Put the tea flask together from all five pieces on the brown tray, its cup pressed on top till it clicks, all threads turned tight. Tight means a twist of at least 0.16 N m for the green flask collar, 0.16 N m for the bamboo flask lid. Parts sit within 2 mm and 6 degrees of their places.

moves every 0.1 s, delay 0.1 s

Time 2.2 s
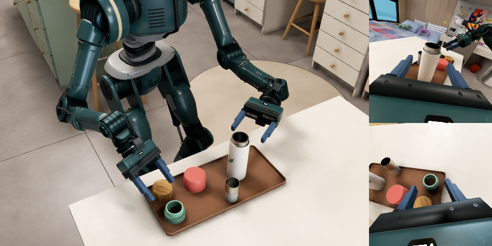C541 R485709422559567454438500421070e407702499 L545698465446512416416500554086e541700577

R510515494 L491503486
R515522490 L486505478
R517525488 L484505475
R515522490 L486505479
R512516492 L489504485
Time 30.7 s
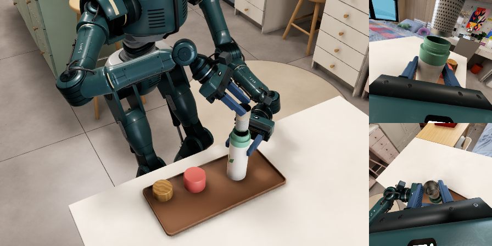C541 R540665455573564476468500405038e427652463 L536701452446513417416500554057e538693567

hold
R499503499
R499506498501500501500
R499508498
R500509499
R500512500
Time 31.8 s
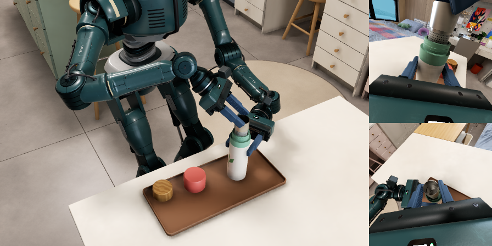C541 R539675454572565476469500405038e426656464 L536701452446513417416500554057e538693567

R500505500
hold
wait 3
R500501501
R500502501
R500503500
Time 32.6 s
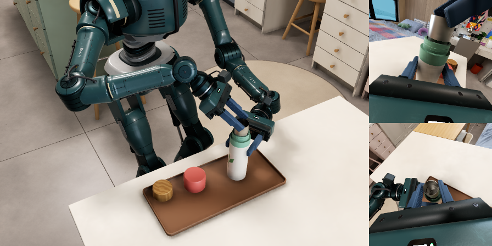C541 R539678455572565476469500405038e425657464 L536701452446513417416500554057e538693567

R500504500
R500505500
R500505500
R500505500
R500505500
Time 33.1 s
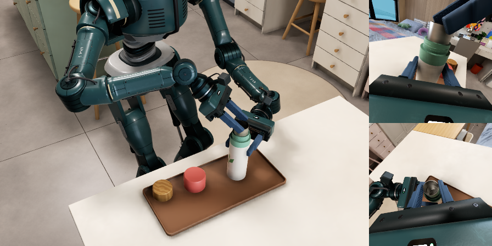C541 R539680455572565476469500405038e425658464 L536701452446513417416500554057e538693567

R500505500
R500505500
R500504500
hold
R500501500
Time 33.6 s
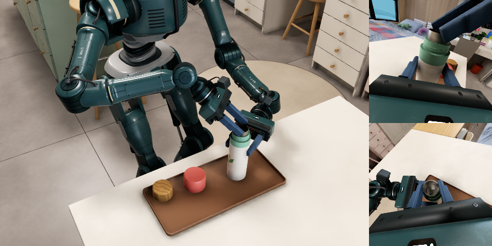C541 R539683455572565476469500405038e425659464 L536701452446513417416500554057e538693567

hold
hold
R500500500500500500515
hold
hold
hold
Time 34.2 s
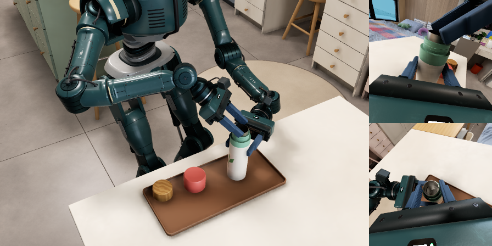C541 R539683455572565476469500405048e425659464 L536701452446513417416500554057e538693567

R498499500
R491496502
R482493503500501500500
R466496500500504501500e469490503
R453503497500506502503e456488507
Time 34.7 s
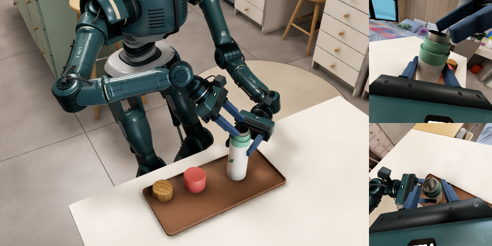C541 R535681455572565476468500405053e421658465 L536701452446513417416500554057e538693567

R446513493501507502500
R446521490501508502512
R446526488501509502500
R447529487501508502512
R450531486501508502500
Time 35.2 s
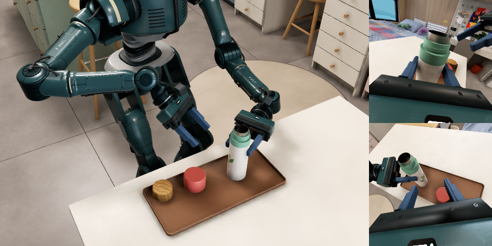C541 R508689451566567467455500411066e396652471 L536701452446513417416500554057e538693567

R451533485501509503505
R452533486501508503500
R456531487501507502500
R465525489501506502500
R477517492501504501500
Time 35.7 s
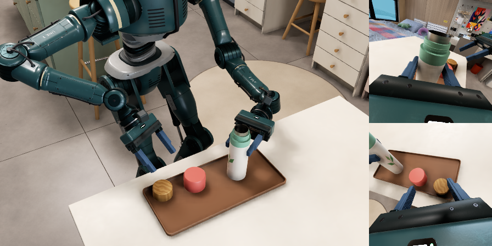C541 R482706443558570459442500418080e380644481 L536701452446513417416500554057e538693567

R489509496
R497503499500501500500
hold
hold
R506510496500500501500
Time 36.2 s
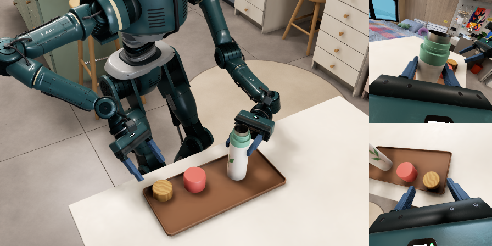C541 R476711441556571457439500421080e378642483 L537701452446513417416500554057e538693567

R511521491
R515527488
R515526487
R513521490501500500500
R509514493
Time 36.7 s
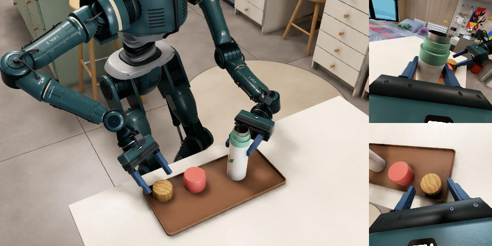C541 R482721437555572457439500421080e385650478 L536701452446513417416500554057e538693567

R505506496
R501502499
hold
hold
R500500500500500500467
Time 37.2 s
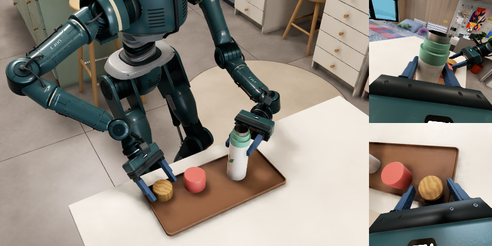C541 R484725435555572458439500421080e387654477 L536701452446513417416500554057e537693567

hold
hold
hold
hold
hold
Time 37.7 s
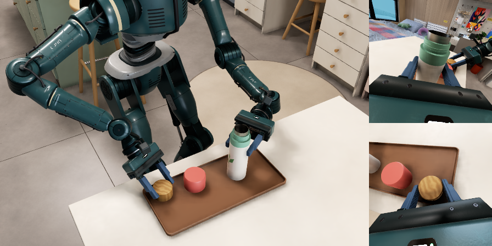C541 R484725435555572458439500421057e387654477 L536701452446513417416500554057e537693567

R500498500
R501490500
R503479501499498500500
R509465503500493500500
R516454505500488500500
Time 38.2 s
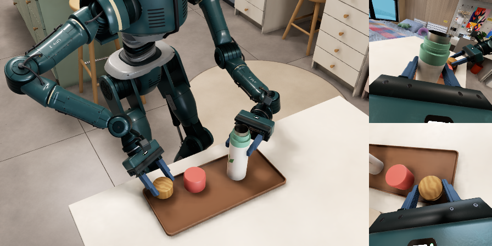C541 R485720435556572458440500420057e387652477 L536701452446513417416500554057e538693567

R524449508500483500500
R529451511500479500500
R534453513500475500500e515498489
R537454514500473500500e523500485
R539456515500472500500
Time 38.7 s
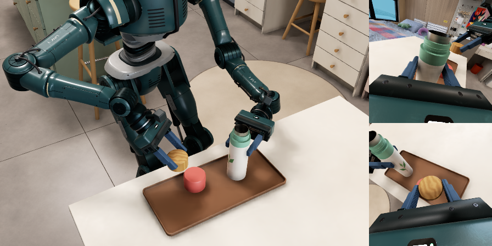C541 R498695440566572479469500405057e390648475 L536701452446513417416500554057e537693567

R540459516500470500500
R542463517500469500500
R545468518500469500500
R548480518499470500500
R548491518499471500500
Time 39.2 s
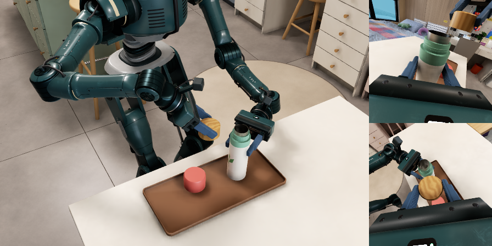C541 R520674449567572517524500403057e413650465 L536701452446513417416500554057e538693567

R542504516500475500500
R533512512500480500500
R519513506500488500500
R507509502499495500500
hold
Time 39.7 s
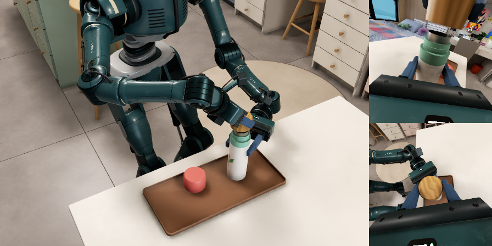C541 R539675456554572543562500421057e442652463 L537701452446512417416500554057e537693567

R499502500500500500500
hold
hold
R500503500
R500507500
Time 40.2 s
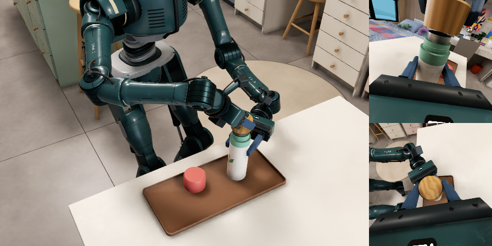C541 R539676456554572543563500422057e442652463 L536701452446512417416500554057e538693567

R500509500
R500508500
R500506500
R500504500
R500504500
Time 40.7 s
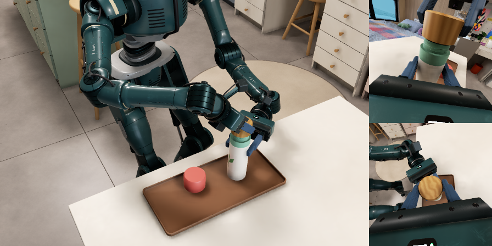C541 R539680456554572543563500422057e442654464 L536701452446513417416500554057e538693567

R500503500
R500502500
hold
hold
hold
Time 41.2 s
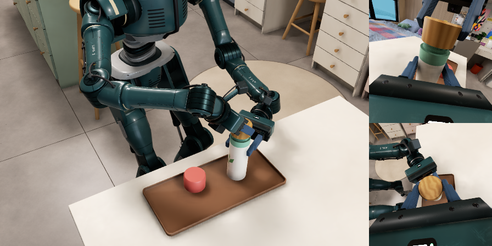C541 R539681456554572543563500422057e442654464 L536701452446513417416500554057e538693567

R500502500500504500505
R501504499500510500500
R501503498500523500500
R501501498500536500500
R500500497500540499500
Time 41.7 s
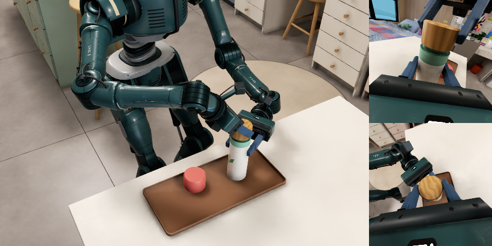C541 R540682456562573529542500409057e436655463 L537701452446512417416500554057e538693567

R500500497500539499500
R500500498501536500500e493498500
R500500498501532499500
R500499498501525499514
R500499499501515499500
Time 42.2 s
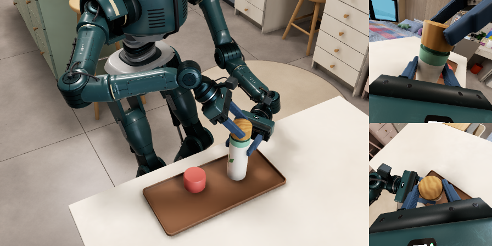C541 R540682455567572483477499403057e427654463 L536701452446512417416500554057e537693567

hold
hold
R500501500500497502500
R501501501501484507500
R501501502502470512500
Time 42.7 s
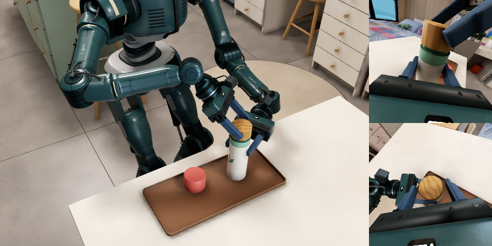C541 R540683455565573481473499404071e429654463 L536701452446513417416500554057e538693567

R501501502500461516500
R501501503498456518500
R501502505494453520500
R499504505489449522500
R497505502484448521500
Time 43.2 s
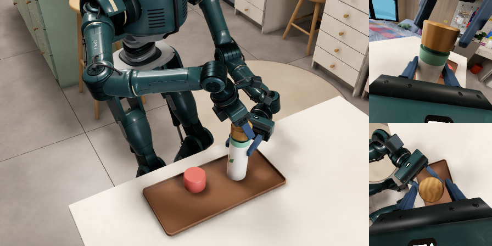C541 R540683456536592519549499413071e445648463 L536701452446513417416500554057e538693567

R495505499481447517500
R495505497481446512500
R496504496483444506500
R498503496488442502500
R499501498494441500500
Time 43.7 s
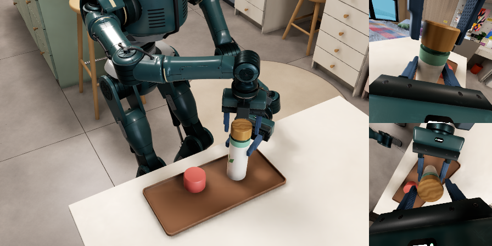C541 R538685456501600503600499496071e464640469 L536701452446512417416500554057e537693567

R500501500497440500500
R501500500499440500500
R501500500500444500500
R500500500500451500481
R500500500499466500500
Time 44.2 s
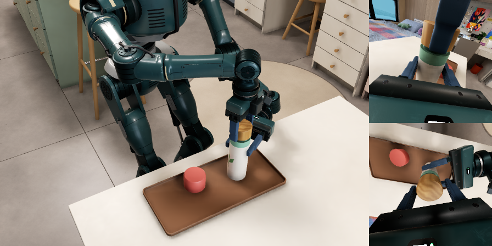C541 R538686455500600500552500585071e464639469 L536701452446512417416500554057e538693567

R500500500499484500500
R500500500500496500500
hold
R500500501501511500500
R500500501501528500500
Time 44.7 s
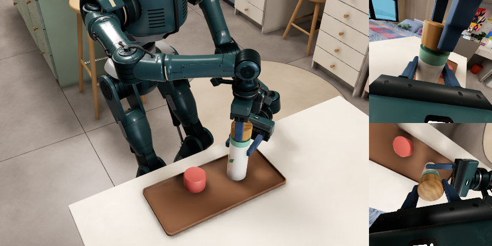C541 R538686455500600500533500594057e464639469 L537701452446512417416500554057e538693567

R500500501501543500500
R500500501501553499500
R501500501501558499500
R501500501502559499500
R501500501502559499500
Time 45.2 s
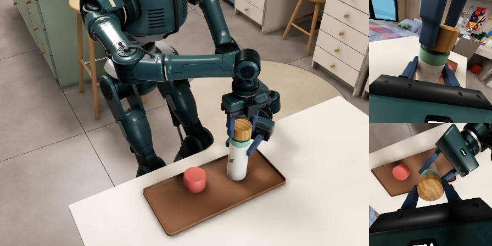C541 R538686455500600499594501534057e464639469 L537701452446513417416500554057e538693567

R501500501501560499500
R501500501501560499500
R500500501501560499500
R500500500501559499500
R500500500501559499500
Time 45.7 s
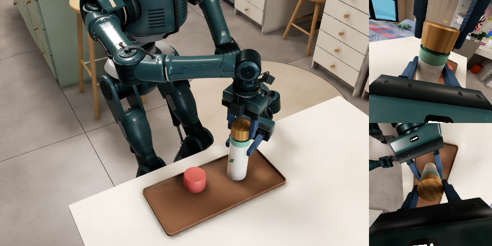C541 R538686455499600500572500431057e464640469 L537701452446513417416500554057e538693567

R500500500501560499500
R500500500501560499500
R500500500501560500500
R500500501501559500500
R500500501501560500500
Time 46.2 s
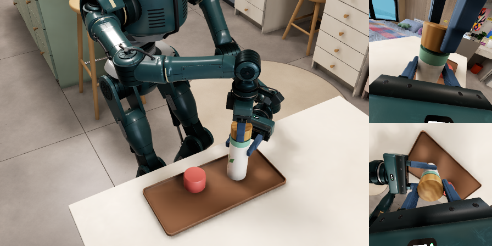C541 R538686455500600500471500404057e464641469 L537701452446513417416500554057e538693567

R500500501501560499500
R501500501501560499500
R501500501501559499500
R501500501501560499500
R501500501501560499500
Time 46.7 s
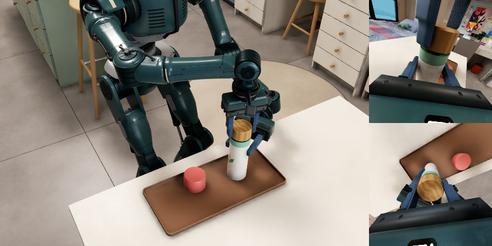C541 R538686455499600499401499483057e464641469 L537701452446513417416500554057e538693567

R501500501502560499500
R501500501501559498500
R501500500501559499500
R500500500501559499500
R500500500500553499500
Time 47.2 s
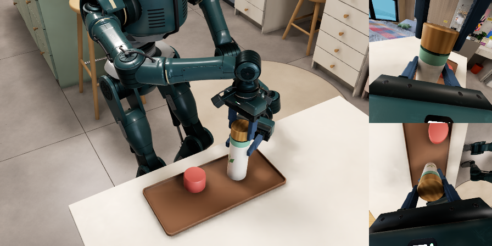C541 R538686455499600500440500580057e465642469 L537701452446513417416500554057e538693567

R500500501500544499500
R501500500500529499500
R501500500500513500500
hold
hold
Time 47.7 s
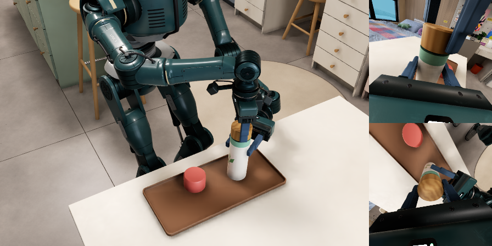C541 R538687455500600500492500600057e465643469 L537701452446512417416500554057e538693567

R500500500500500499514
hold
hold
hold
hold
R499500500500489500500
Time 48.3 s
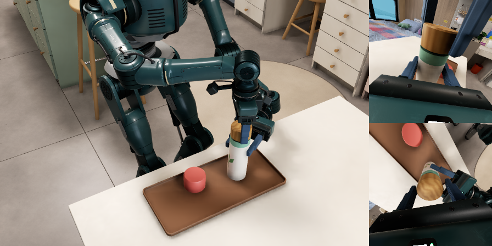C541 R538686455501600500492500600071e464643469 L536701452446513417416500554057e538693567

R499500500500472500500
R500500500500457500500
R500500500499447500500
R500500500499442500500
R500500500499441500500
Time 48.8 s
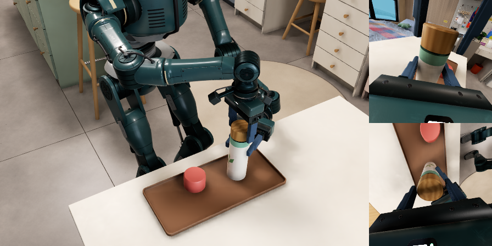C541 R538687455500600500439500579071e464643469 L536701452446513417416500554057e538693567

R501500500499440500500
R501500500499441500500
R500499500499440500500
R500500500499440500500
R500500500499440500500
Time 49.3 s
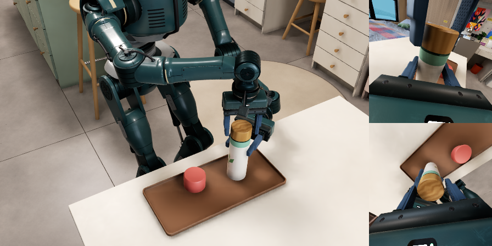C541 R538687455500600500402500481071e464642469 L536701452446513417416500554057e538693567

R500500500499440500500
R500500500499441500500
R500500500499441500500
R500500500500441500500
R500500500500441500500
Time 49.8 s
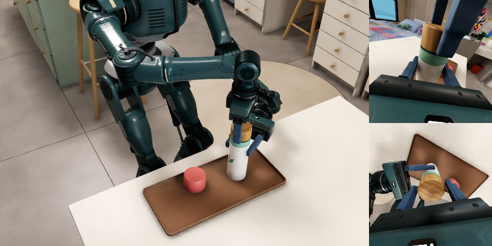C541 R538687455500600499473500404071e464641469 L536701452446513417416500554057e538693567

R500500500499440500500
R500499500499440500500
R500500500499440500500
R500500500499440500500
R500500500499440500500
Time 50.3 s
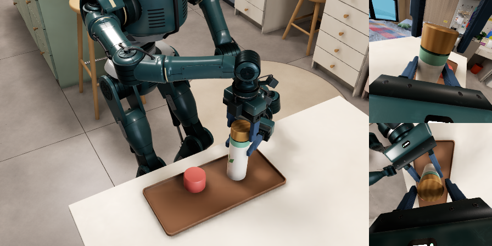C541 R538686455500600500574500433071e464640469 L536701452446513417416500554057e538693567

R500500500500440500500
R500500500500440500500
R500500500499440500500
R500500500499440500500
R500500500499440500500
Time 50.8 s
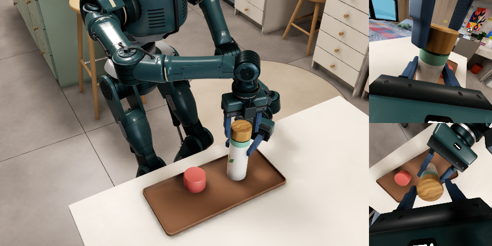C541 R538687455500600500593500537071e464640469 L536701452446513417416500554057e538693567

R500500500499446500500
R500500500499456500481
R500500500500472500500
R500500500500487500500
hold
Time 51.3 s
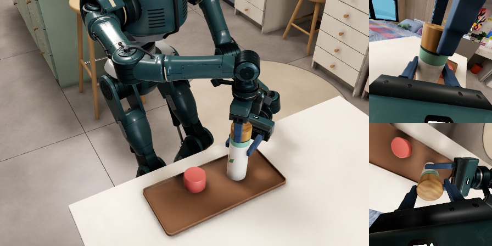C541 R538686455501600500532500595062e464639469 L536701452446513417416500554057e538693567

hold
R500500501500511500500
R500500501500528500500
R500501501501544500500
R500501501501553500500
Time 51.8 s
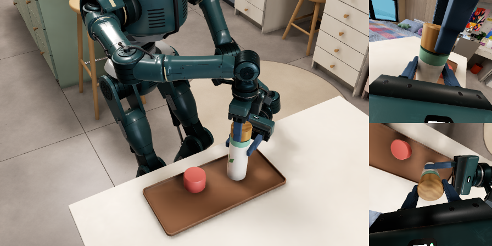C541 R538686455500600499547500588057e464639469 L537701452446512417416500554057e538693567

R500501501501558500500
R500501501502560500500
R501501501502560500500
R501501501502560499500
R501501501501559499500
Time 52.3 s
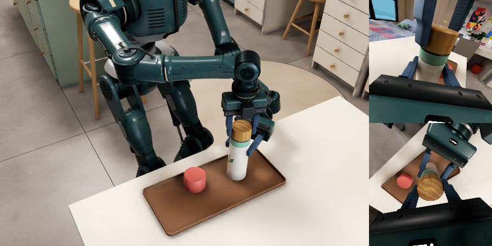C541 R538687455499600499600501502057e464640469 L536701452446513417416500554057e538693567

R500501501501560499500
R501501501501559499500
R501501501501560499500
R501501501501561499500
R500501500501559499500
